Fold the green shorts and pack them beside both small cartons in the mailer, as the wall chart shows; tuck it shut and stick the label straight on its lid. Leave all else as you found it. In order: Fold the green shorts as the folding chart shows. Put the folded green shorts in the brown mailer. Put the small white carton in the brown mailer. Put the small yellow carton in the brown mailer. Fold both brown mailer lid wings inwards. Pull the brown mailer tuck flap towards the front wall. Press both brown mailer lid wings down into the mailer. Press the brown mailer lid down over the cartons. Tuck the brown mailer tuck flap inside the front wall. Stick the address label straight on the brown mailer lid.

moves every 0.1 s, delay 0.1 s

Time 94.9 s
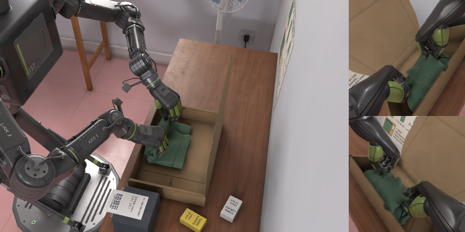C547 R484747447516599505598483513000t519547622i531558626m505556625r487550621l473552609e413686376 L492747479511599487421517559000t520454622i516440626m504444624r487449622l472446609e451700575

R500488499499500496500 L501489500499500496500
R500488499499500496500 L501488500499500496500
R501487499499500495500 L501487500499499495500
R502487499499500495500 L502487499499499495500
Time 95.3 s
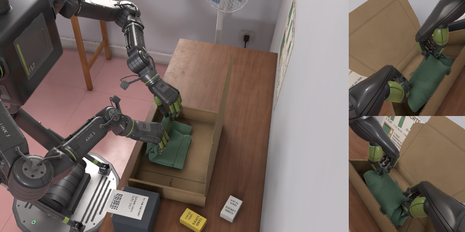C547 R485742446523597504596476513000t519548622i531558626m505556625r487550621l473552609e412685375 L493742478518597485423524559000t520454622i516440626m504444624r487449622l472446609e450699576

R502486499498500495500 L502487499499500495500
R503485499498500494500e501494498 L503485499499500494500e502495502
R503485499498499494500 L504484499498500494500
R503485498498500494500 L504484499498500494500
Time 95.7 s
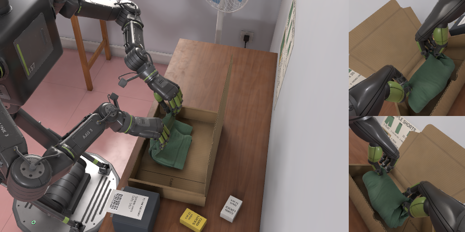C547 R487736446530595502594470514000t519548622i531558626m505556625r487550621l473552609e412684375 L495736478526595484424530558000t520454622i516440626m504444624r487449622l472446609e451698576

R504484498499500493500 L504484499498500493500
R504483498499500493500 L504484498498500492500
R505482498498500493500 L505482498498500492500
R507481498497500492500 L507481498498500492500
